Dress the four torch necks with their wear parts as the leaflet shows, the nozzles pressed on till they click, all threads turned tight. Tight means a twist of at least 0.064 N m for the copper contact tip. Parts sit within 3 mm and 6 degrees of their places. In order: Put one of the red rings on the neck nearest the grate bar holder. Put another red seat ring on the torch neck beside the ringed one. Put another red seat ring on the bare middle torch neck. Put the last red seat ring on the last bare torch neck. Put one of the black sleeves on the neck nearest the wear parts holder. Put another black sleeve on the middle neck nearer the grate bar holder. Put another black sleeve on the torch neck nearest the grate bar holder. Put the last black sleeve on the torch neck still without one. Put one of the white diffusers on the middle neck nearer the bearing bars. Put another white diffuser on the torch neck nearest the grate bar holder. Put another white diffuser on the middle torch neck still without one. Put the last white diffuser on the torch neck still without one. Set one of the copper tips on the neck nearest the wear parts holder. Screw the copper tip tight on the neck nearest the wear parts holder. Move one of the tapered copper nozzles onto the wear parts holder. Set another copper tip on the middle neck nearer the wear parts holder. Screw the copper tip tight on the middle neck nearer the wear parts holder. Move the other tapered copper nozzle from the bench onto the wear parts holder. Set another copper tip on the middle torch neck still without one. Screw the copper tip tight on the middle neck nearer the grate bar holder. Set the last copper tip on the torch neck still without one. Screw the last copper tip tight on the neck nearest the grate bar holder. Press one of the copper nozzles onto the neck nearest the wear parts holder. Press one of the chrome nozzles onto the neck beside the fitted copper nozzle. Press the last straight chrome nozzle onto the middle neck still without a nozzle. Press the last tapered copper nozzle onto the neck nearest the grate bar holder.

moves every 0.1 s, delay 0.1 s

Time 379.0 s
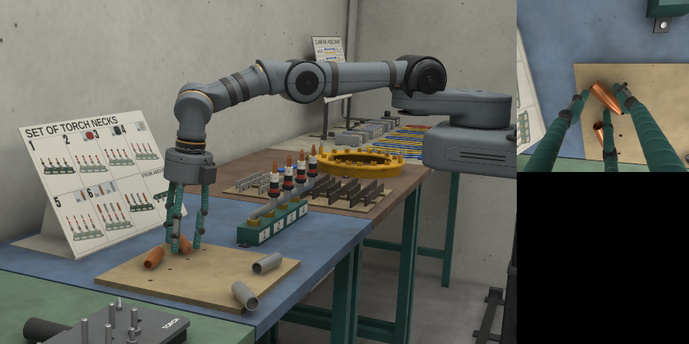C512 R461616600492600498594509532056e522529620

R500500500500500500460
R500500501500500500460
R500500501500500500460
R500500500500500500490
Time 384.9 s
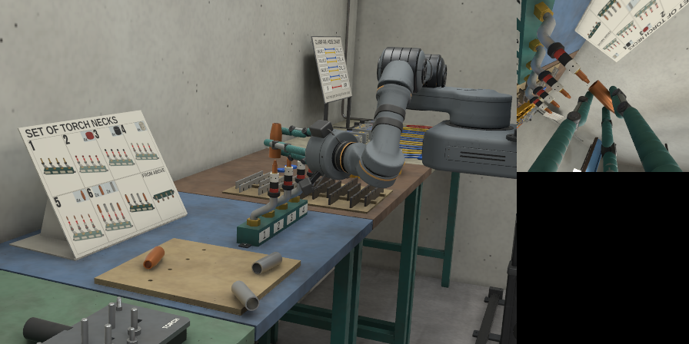C512 R513564624438501578422500438038e573521605

hold
hold
hold
R500507502
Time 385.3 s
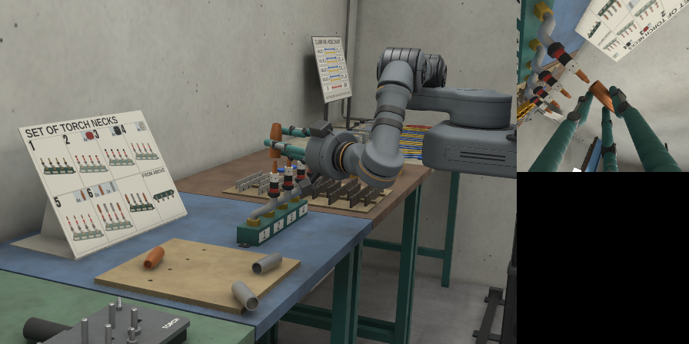C512 R513564624438501578422500438038e573521605

R501515503501500499500
R502520502501500498500
R501521500
R500517500
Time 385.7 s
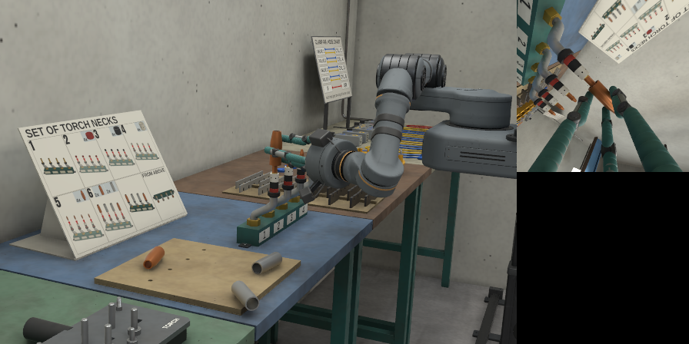C512 R514570625438501578422502438038e573525604

R500511500
R500505500
hold
R500500500
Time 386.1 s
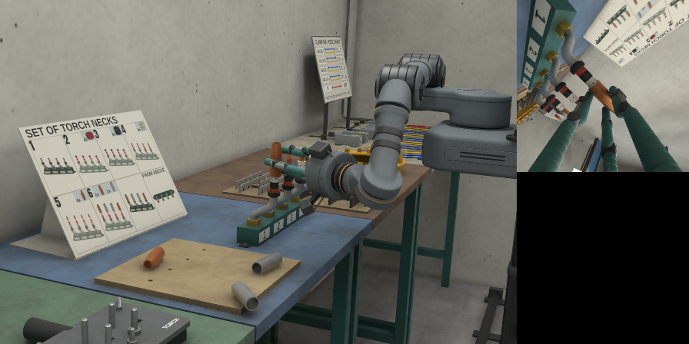C512 R514575625438501578422502438038e573529604

hold
R500501500
R500506500
R500511500
R500515500
